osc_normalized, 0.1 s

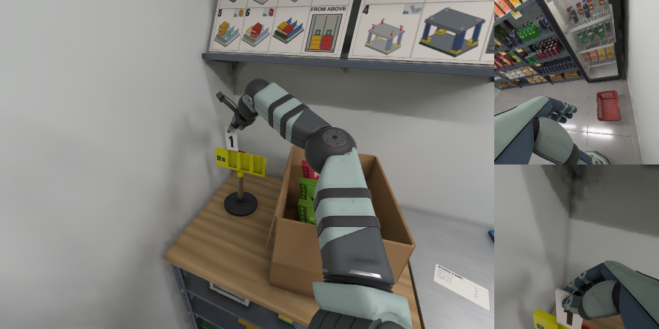R 642 -545 1266, 61 20 -77, 29 -96 -2, 0, tips 13 33 105, 20 45 105, 5 46 104, -9 36 47. L 202 475 1459, 36 5 -93, 83 -47 30, 81, tips 13 10 103, 18 -89 104, 3 -89 105, -11 -90 102. Base. Head -47 33. Camera 116 -66 1575, 57 -61 -54, -73 -68 0

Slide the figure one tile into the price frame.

[-0.008, -0.007, -0.014, 0.007, -0.023, 0.011, 1.00, 0.000, 0.000, 0.000, 0.000, 0.000, 0.000, 0.000, 0.000, 0.000, 0.000, 0.000, 0.000, 0.000, 0.000, 0.000, 0.000, 0.000, 0.000, -1.00, 0.000, 0.000, 0.000, 0.000, 0.000, 0.000, 0.000, 0.000, 0.000, 0.000, 0.000, 0.000, 0.000, 0.000, 0.000, 0.000, 0.000]
